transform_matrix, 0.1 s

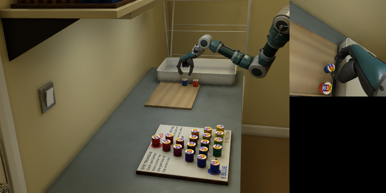R 93 -727 88, 2 -4 -100, 31 -95 5, 35, tips 15 22 124, 23 72 126, 6 72 125, -10 40 66, -21 39 59. Base. Camera 1589 512 708, -64 -68 -37, -72 69 -4
matrix: 0.951 0.309 0.019 0.093 0.310 -0.950 -0.043 -0.727 0.005 0.047 -0.999 0.088; gripper: 0.035; thumb: 0.015 0.022 0.124; index: 0.023 0.072 0.126; middle: 0.006 0.072 0.125; ring: -0.010 0.040 0.066; little: -0.021 0.039 0.059
base: 0.000 0.000 0.000

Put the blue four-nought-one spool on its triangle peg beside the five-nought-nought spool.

matrix: 0.953 0.301 0.019 0.092 0.302 -0.952 -0.049 -0.727 0.003 0.053 -0.999 0.084; thumb: 0.015 0.023 0.124; ring: -0.010 0.040 0.065
